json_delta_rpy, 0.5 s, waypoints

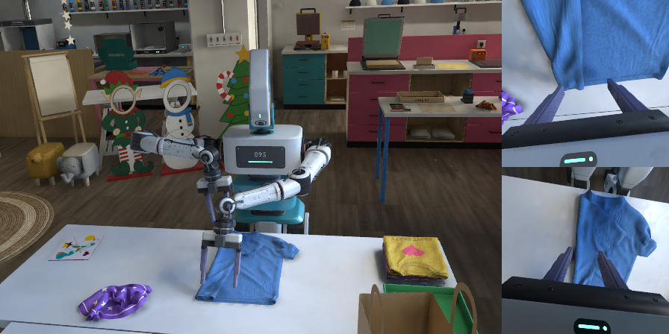R 339 -134 896, 8 14 -99, 4 99 14, 58. L 637 -84 811, 41 -5 -91, 2 100 -4, 100. Base. Camera 1928 265 1725, -92 -16 -35, -15 99 -4

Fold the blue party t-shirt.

{"right": {"position": {"x": 24.4, "y": -4.9, "z": 4.1}, "rotation": {"roll": 0.1, "pitch": -3.1, "yaw": 0.0}, "grip": 0.42}, "left": {"position": {"x": -23.3, "y": 74.4, "z": 57.3}, "rotation": {"roll": -3.0, "pitch": 3.7, "yaw": -0.1}, "grip": 0.65}, "base": {"forward": -0.1, "left": 0.0, "turn_left": 0.0}}
